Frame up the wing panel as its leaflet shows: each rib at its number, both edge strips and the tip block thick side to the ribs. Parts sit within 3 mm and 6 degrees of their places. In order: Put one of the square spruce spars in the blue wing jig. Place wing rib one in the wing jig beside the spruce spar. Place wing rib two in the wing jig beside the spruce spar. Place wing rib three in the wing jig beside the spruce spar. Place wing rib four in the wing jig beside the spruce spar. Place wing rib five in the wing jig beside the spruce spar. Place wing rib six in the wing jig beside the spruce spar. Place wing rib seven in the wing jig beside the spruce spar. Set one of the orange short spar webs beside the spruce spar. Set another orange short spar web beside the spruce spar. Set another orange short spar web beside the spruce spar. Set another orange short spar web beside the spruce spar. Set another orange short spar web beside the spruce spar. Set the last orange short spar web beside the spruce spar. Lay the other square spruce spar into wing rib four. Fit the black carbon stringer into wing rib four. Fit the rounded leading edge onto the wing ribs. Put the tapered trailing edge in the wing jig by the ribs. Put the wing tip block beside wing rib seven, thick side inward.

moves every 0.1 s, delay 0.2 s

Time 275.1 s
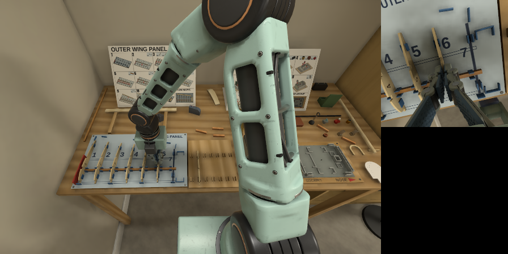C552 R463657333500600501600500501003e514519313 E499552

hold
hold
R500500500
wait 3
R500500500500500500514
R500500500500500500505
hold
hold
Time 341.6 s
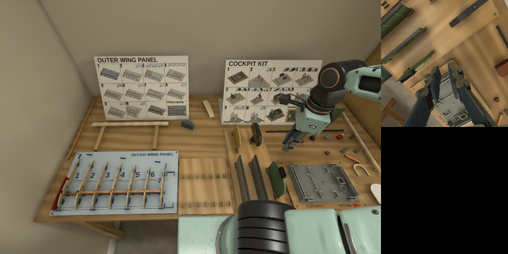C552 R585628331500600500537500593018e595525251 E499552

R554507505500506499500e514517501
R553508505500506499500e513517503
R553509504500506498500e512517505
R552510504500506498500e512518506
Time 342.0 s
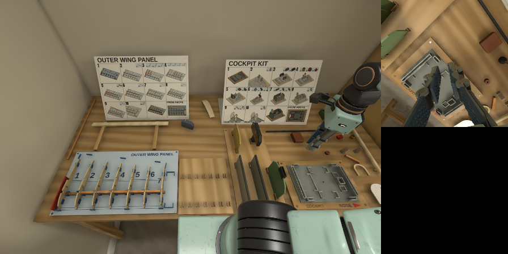C552 R609631333500600500545501589018e601533250 E499552

R553510504500506499500e513519508
R553511504501506499500e513520510
R552511504501505499500e512521512
R553511504500506499500e511524515
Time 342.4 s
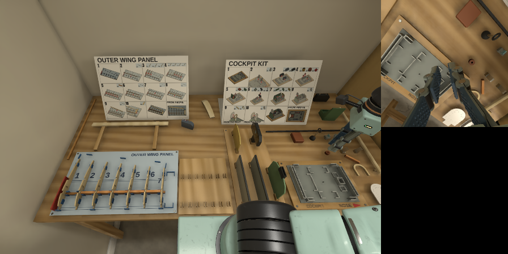C552 R630634334500600499552501585018e607541253 E499552

R553511504500506499500e510525518
R551511504500505498500e509525520
R546510503500505498500
R538508503500504498500
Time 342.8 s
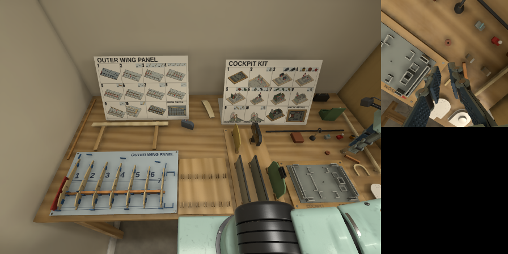C552 R653639334499600500559501580018e612552259 E499552

R526505503500503498500
R514503503
R506501502
hold
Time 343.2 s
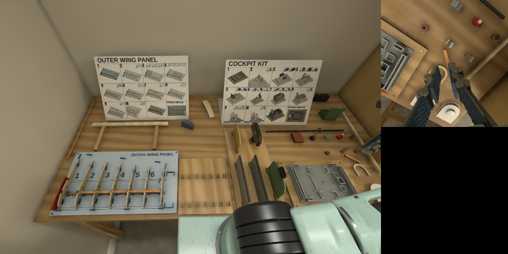C552 R670643335500600499565501576018e615561268 E499552

hold
R497503503501501500500
R495508504
R496517503
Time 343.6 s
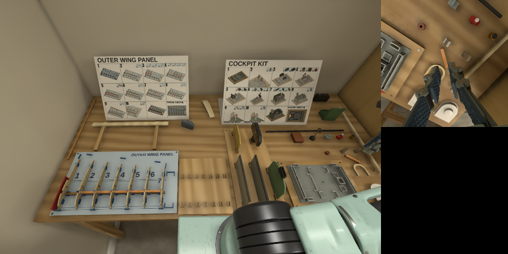C552 R671643335501600500565500576018e615561269 E499552

R498524502
R500527501
R500527500e504515500
R500522500e503514498
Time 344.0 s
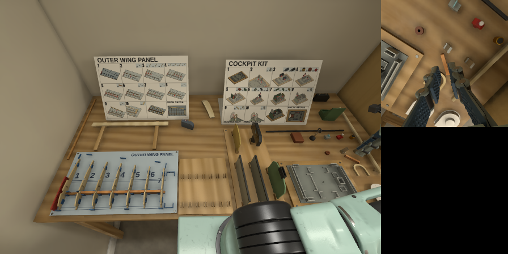C552 R669651337500600500565500576018e615564269 E499552

R500517500
R500512500
R500508500
R500504500
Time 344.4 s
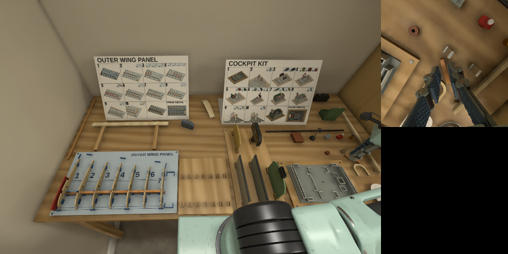C552 R669660337500600500565500576018e617570269 E499552

hold
R500500500500500500482
hold
hold
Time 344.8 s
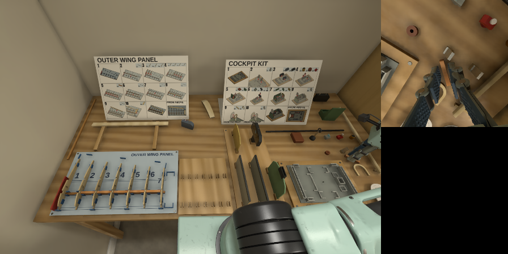C552 R669662337501600500565500576018e617571269 E499552

hold
hold
hold
hold
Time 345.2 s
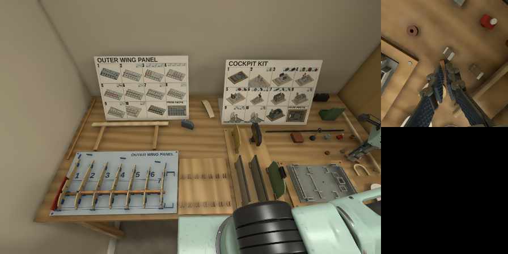C552 R669662337500600500565500576007e617571269 E499552

hold
R500494500
R500487500
R500478500
R500469500
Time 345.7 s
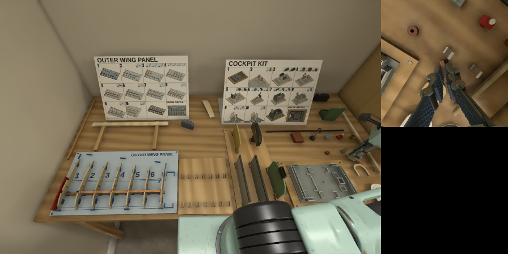C552 R669660337501600500565499576007e617570269 E499552

R499457500
R496451500e494477497
R484455499500498500500e493473490
R470465499500495501500e492472484
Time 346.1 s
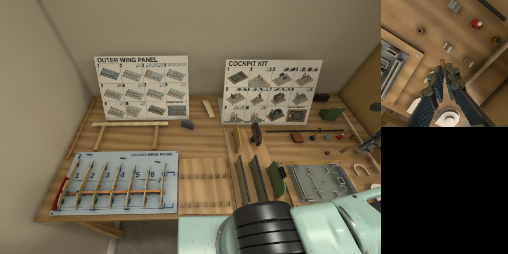C552 R669647337501600500565499576007e615563269 E499552

R457477499499494501500e490472480
R449487499499493501500e490475480
R445492499500492501500e490476481
R444493498500492501500e489478483
